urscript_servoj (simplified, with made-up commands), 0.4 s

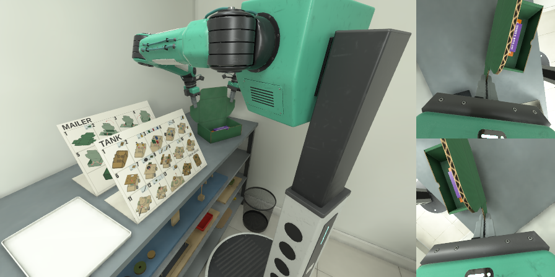R joints 90 46 -112 83 103 -60 -50, 662 -301 198, 3 20 -98, 99 -15 0, 2. L joints 86 12 -107 69 100 -63 -36, 675 -18 199, -1 -20 -98, -100 1 0, 2. Torso joints 837. Base. Camera -300 574 547, 73 -52 -45, -57 -82 3
right: servoj([1.5741, 0.8099, -1.9531, 1.4443, 1.7929, -1.0553, -0.8727])
right: rq_move(251)
left: servoj([1.5072, 0.2056, -1.8598, 1.2091, 1.7452, -1.0960, -0.6273])
left: rq_move(251)
set_torso([0.837])
set_base([0.000, 0.000, 0.0000])

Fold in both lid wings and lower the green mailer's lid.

right: servoj([1.6211, 0.8446, -2.0144, 1.5655, 1.6841, -0.9673, -0.3550])
right: rq_move(255)
left: servoj([1.5530, 0.2243, -1.9215, 1.3339, 1.6529, -1.0151, -0.0681])
left: rq_move(255)
set_torso([0.836])
